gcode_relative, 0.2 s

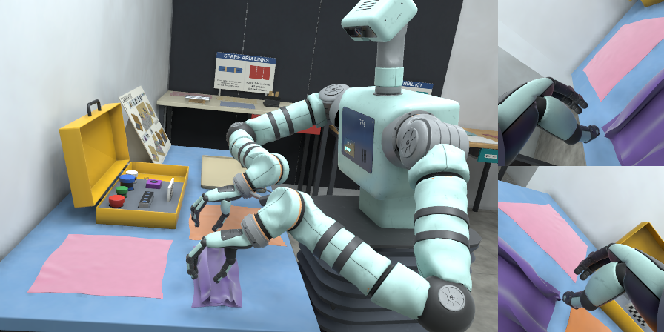R 466 33 66, 26 -1 -97, 96 -6 26, 30, tips 13 18 104, 17 60 105, 4 61 105. L 482 254 65, 26 -1 -97, -96 7 -26, 30, tips 13 -18 104, 18 -60 105, 4 -61 105. Base. Camera 567 955 488, -19 -94 -28, -98 17 11

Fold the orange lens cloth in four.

T1 G91 G1 X0.1 Y-2.9 Z11.7 A-0.1 B4.4 C0.0 S30.4
T2 G91 G1 X0.9 Y2.6 Z12.1 A0.4 B4.3 C0.1 S30.7
